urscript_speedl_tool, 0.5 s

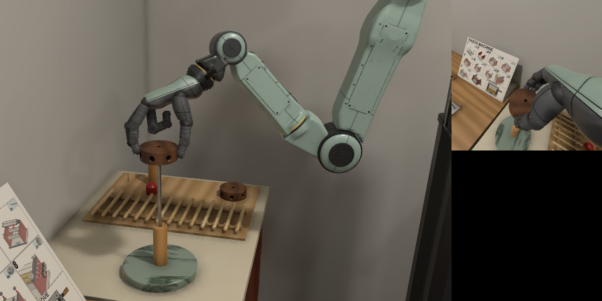R -126 410 1053, -7 92 -39, -100 -6 2, 70, tips 19 12 148, 31 101 150, 8 101 150, -13 51 67. Camera 712, 1 36 93, 100 -3 0

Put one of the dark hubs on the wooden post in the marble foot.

speedl(in_tool([-0.007, -0.002, 0.016, 0.00, 0.00, 0.00]), a=5)
rq_move(132)
set_thumb([0.000, 0.000, 0.000])
set_index([0.000, 0.000, 0.000])
set_middle([0.000, 0.000, 0.000])
set_ring([0.000, 0.000, 0.000])
